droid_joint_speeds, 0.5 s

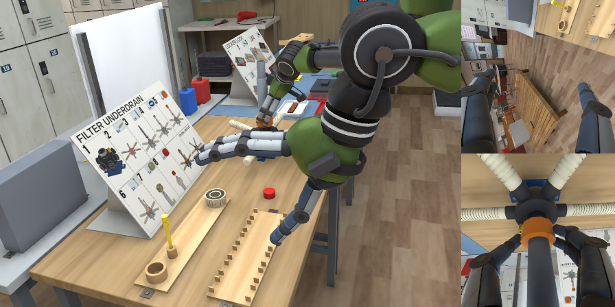R joints 37 -6 88 -30 -43 -97, 444 -500 127, 47 -3 -88, 9 100 2, 45, tips 0 -32 145, 12 31 146, -12 30 146. L joints 1 -40 141 0 -84 -1, 355 224 316, 83 1 -56, -56 0 -83, 126, tips 0 75 145, 12 -74 147, -12 -74 147. Torso joints 824. Base. Camera 257 630 590, 24 -86 -45, -97 -22 -10

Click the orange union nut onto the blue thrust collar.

[-0.39, 0.34, -0.37, -0.27, -1.32, 1.48, 0.76, 0.000, -0.002, 0.002, 0.000, 0.002, 0.001, 0.000, 0.000, 0.000, -0.01, 0.00, 0.00, 0.00, 0.00, 0.00, 0.00, 0.000, 0.000, 0.000, 0.000, 0.000, 0.000, 0.000, 0.000, 0.000, 0.000, 0.000, 0.000, 0.000]
